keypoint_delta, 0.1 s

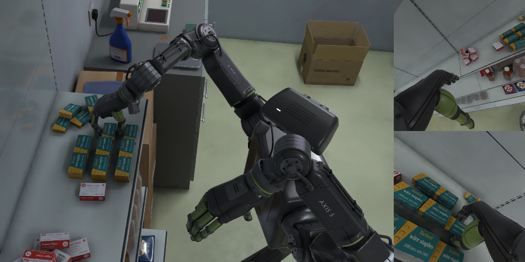R -177 1036 988, -1 100 -5, -100 -1 4, 34, tips 15 21 124, 24 70 126, 7 70 125, -10 43 56, -22 42 51. L 111 832 560, 0 100 0, 98 0 22, 96, tips 15 12 123, 21 -106 124, 4 -106 125, -13 -107 122, -28 -104 102. Base. Camera 2302, 5 72 70, 100 -8 0

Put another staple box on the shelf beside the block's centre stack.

R501495500508500500491500501t500495500i500507500m500506500r500500501l501499501
